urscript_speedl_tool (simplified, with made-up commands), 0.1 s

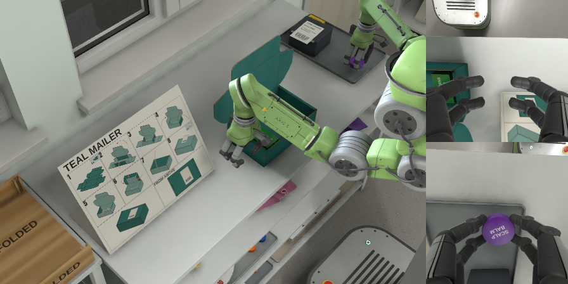R 509 1314 1498, 0 100 0, -64 0 -77, 34, tips 19 -23 146, 18 28 146, -18 29 146, -18 -25 146. L 80 1230 1000, 0 100 0, -70 0 -71, 37, tips 18 27 131, 18 -26 131, -18 -26 131, -18 27 131. Base. Camera 1370, 0 76 65, 100 0 0

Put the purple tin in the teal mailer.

right: speedl(in_tool([-0.012, 0.093, -0.201, 0.00, 0.00, 0.00]), a=5)
right: rq_move(216)
right: set_thumb([0.000, 0.000, 0.000])
right: set_index([0.000, 0.000, 0.000])
right: set_middle([0.000, 0.000, 0.000])
right: set_ring([0.000, 0.000, 0.000])
left: speedl(in_tool([0.004, 0.000, -0.002, 0.00, 0.00, 0.00]), a=5)
left: rq_move(180)
left: set_thumb([0.000, 0.000, 0.000])
left: set_index([0.000, 0.000, 0.000])
left: set_middle([0.000, 0.000, 0.000])
left: set_ring([0.000, 0.000, 0.000])
set_base([0.000, 0.000, 0.00])
